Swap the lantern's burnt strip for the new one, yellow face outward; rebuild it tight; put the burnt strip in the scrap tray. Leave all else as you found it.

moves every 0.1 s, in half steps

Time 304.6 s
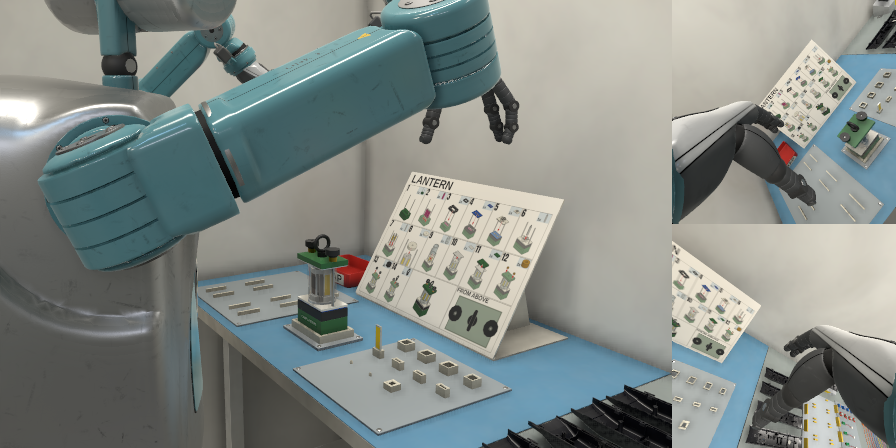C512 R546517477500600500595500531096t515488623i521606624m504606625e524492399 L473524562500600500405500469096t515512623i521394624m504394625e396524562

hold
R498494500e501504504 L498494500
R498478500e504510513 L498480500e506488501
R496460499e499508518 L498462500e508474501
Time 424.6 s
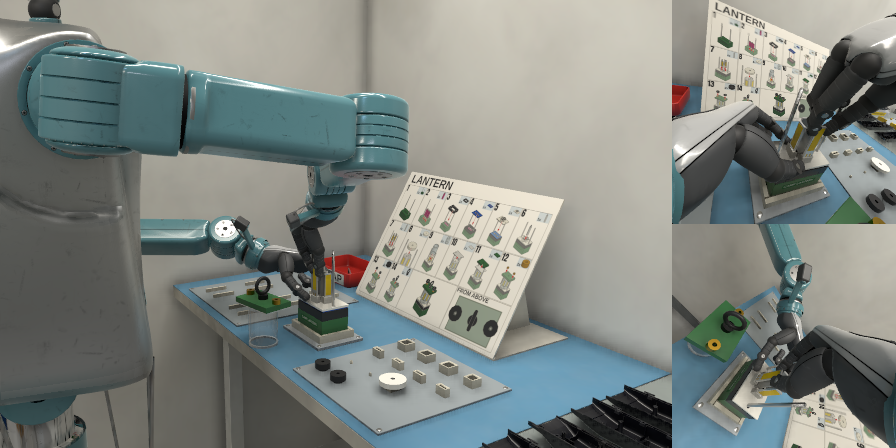C512 R492583536519597515449497586000t515536624i516558625m507545563e511516442 L493596543546552428414505448019t519479624i517433625m506456566e379568556

R502522498 Lt497489498i499505499m500499498
R502522498 Lt497492499i498502500m500499498
Lt497494499i498501500
Lt497495499i498499500m500500501
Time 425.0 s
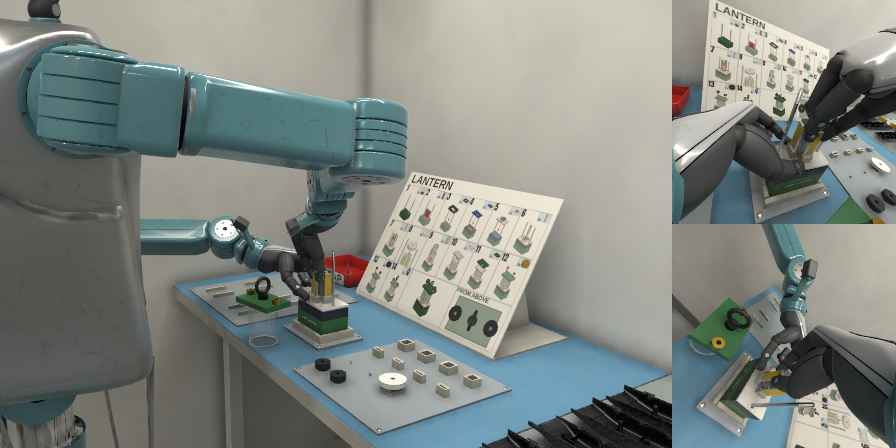C512 R492585536519597515449497586000t515536624i516558625m507545563e511518442 L493596543546552428415505448020t519479624i517433625m506455563e379568556

Lt497496499m500501503
Lt497497499i498498500m500501504
Lt497496499i498499500m500500504
R504504501 Lt497492499i498503500m500500501
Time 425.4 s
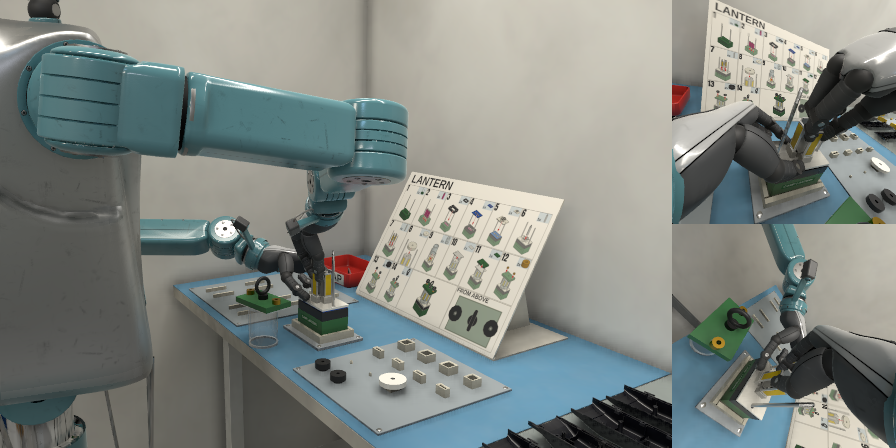C512 R492585536519597515449497586000t515536624i516558625m507545563e511518442 L493596543546552428415505448020t519479624i517433624m506456568e379568556

R504500503 Lt497488498i499506499m500499498
R504500503 Li499507499m500500497
Li499506499m500500497
Lt497490498i499504499m500499498
Lt497492499i498503500m500499498
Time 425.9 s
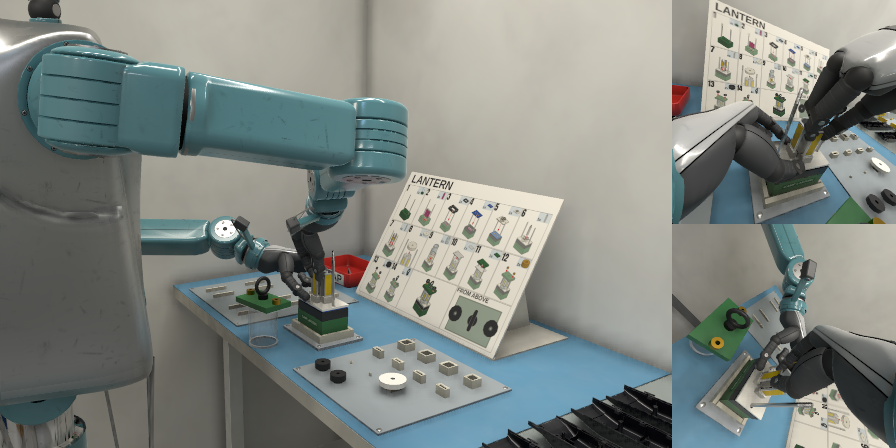C512 R492585536519597515449497586000t515536624i516558625m507545563e511517442 L493596543546552428415505448020t519479624i517433625m506455563e379568556

Lt497493499i498501500m500500499
R502500500 Lt497494499i498500500m500501501
R502498500 Lt497495499i498499500m500501502
Lt497496499i498498500m500501503
R504498503 Lm500500503
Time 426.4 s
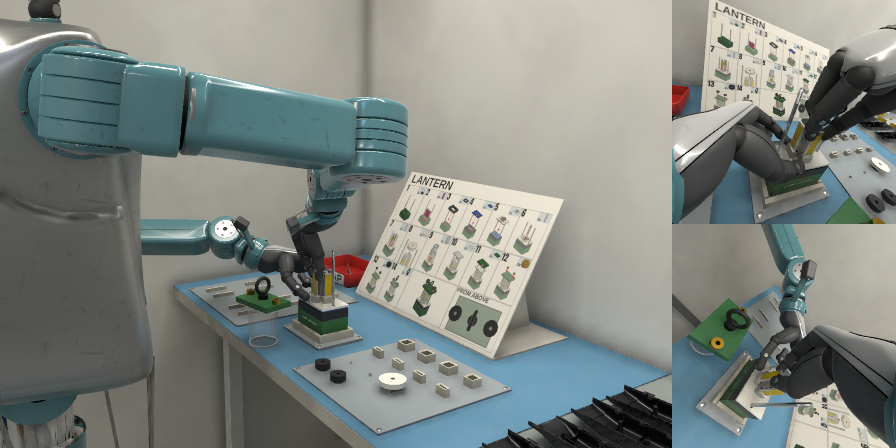C512 R492584536519597515449497586000t515536624i516558625m507545563e511517442 L493596543546552428414505448020t519479624i517433624m506456566e379568556

Lt497494499i498501500
Lt497490498i499504499
Lt497488498i499507499m500500498
L502502500500500500500t497487498m500500497
hold
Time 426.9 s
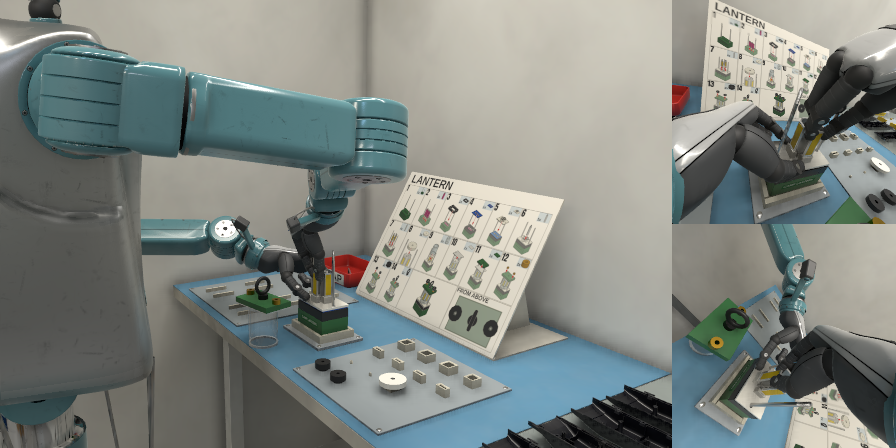C512 R493584536519597515449497586000t516536624i516558625m507545563e511517442 L493596543546552428414505449019t518479624i517433625m506456565e379568556

Lt498488498m500499498
hold
hold
L500500500500500500500
R500500500
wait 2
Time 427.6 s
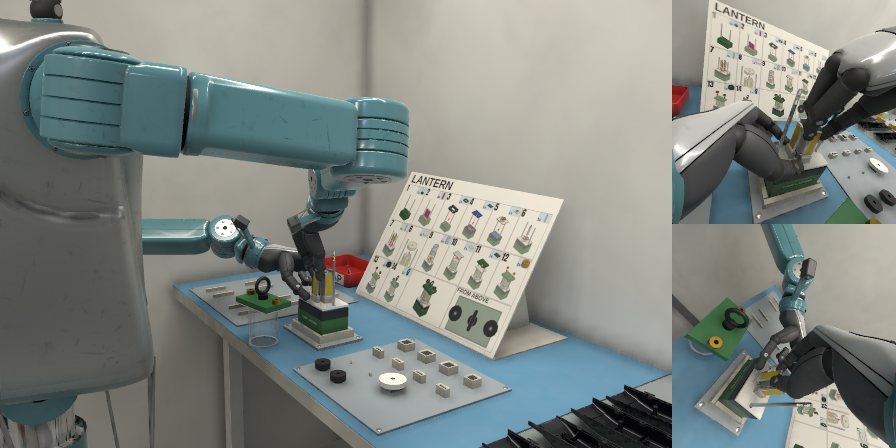C512 R493584536519597515449497586000t516536624i516558625m507545563e511517442 L493596543546551428414505449019t517478624i516433625m506455563e378568556

L500500500
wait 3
Rt502526488i505472486 Lm500500499
Rt501511496i502488496 Lt499492498i501504498m500501501
Rt500499500i499500500 Lt498499500i500497500m500501505
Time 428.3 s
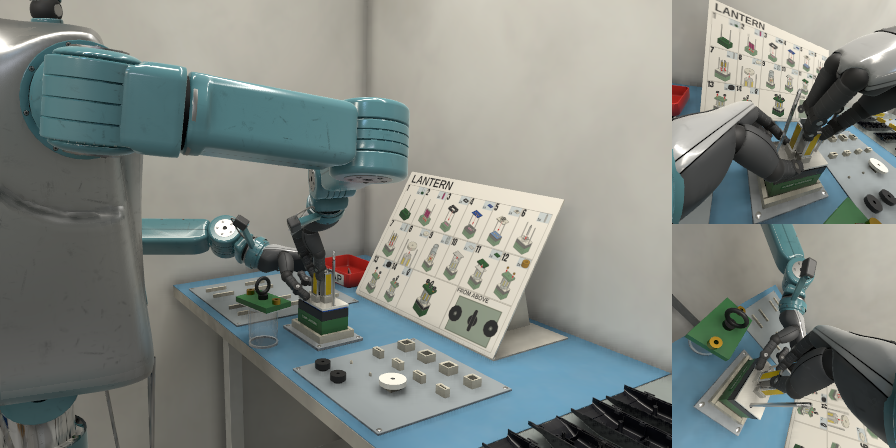C512 R493584536519597515449497586001t515536624i516558626m507545563e511517442 L493596543546551428414505448019t517478624i516433625m506455563e378568556

Rt500499500i499501500 Lt498505500i499491500m500503508
Rt500499500i499502500 Lt498506500i499490501m500501508
Rt500499500i500502500 Lt498507500m500500506
Rt500496500i500504500m500500501 Lt498506500m500499504
